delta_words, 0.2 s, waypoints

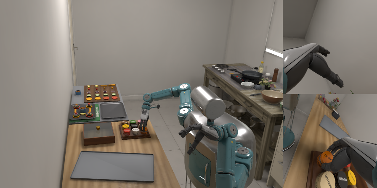R 49 998 1762, -2 100 -5, -33 -6 -94, 43, tips 15 19 124, 25 76 125, 6 77 125. L 195 590 931, -76 46 -47, 38 89 27, 96, tips 15 12 123, 21 -106 124, 4 -106 125. Base. Camera 1059, 1 38 92, 100 -3 0

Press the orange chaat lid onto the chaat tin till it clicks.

R down 8 near 1 tipaway 3 tipright 1 close 15t504541485i497479495m500479493 L near 1 B500500500
